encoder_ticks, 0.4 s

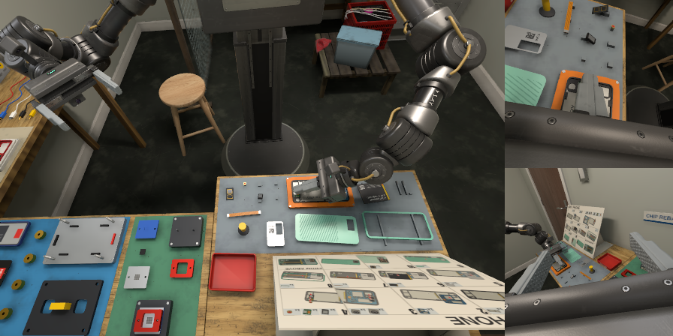R joints 7 52 29 119 -59 18 -112, 498 -366 345, 65 76 -7, 76 -65 2, 110. L joints 65 29 -86 73 -42 25 -140, 569 65 39, -5 -81 -59, -100 6 1, 0. Torso joints 753. Camera 874 -42 675, -52 -3 -85, 5 100 -6
2126,2634,2372,3399,1372,2250,774,110,2783,2375,1071,2874,1568,2336,454,0,753

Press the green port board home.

2126,2634,2372,3398,1372,2251,774,110,2776,2368,1065,2857,1574,2343,443,0,753
